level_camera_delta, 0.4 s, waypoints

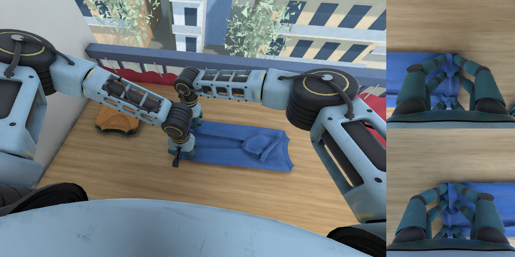R -15 544 340, 0 100 -1, 99 0 -14, 11, tips 18 -13 131, 19 14 131, -19 15 131, -19 -13 131. L -37 544 214, 1 100 2, -99 1 15, 10, tips 19 12 131, 19 -15 131, -19 -14 131, -19 13 131. Base. Head 8 60. Camera 562, 0 87 50, 100 0 0

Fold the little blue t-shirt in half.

R503502500500500500489t500508500i500493500m500493500r500508500 L503502500500500500490t500492500i500506501m500505500r500493500 B500500500
